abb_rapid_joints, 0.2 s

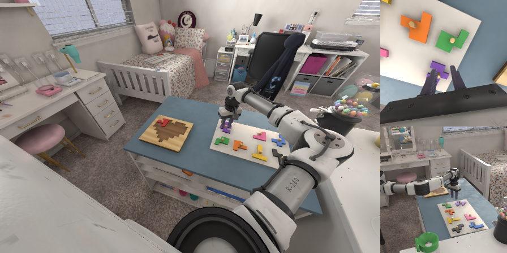R joints 35 98 -95 86 98 -86 12, 811 75 82, 0 0 -100, -62 79 0, 32. Torso joints 521. Base. Camera 244 35 595, 64 31 -71, 43 -90 0
MoveAbsJ [35.4,97.5,-94.5,85.8,97.8,-85.8,11.7], vmax, fine, tool0;
g_MoveTo 32.4;
Set_torso [520.7];
Set_base [0.0,0.0,0.0];

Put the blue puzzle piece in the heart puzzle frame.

MoveAbsJ [39.8,97.2,-94.4,83.9,97.5,-86.3,5.5], vmax, fine, tool0;
Set_torso [519.7];
Set_base [-0.2,-0.1,0.0];
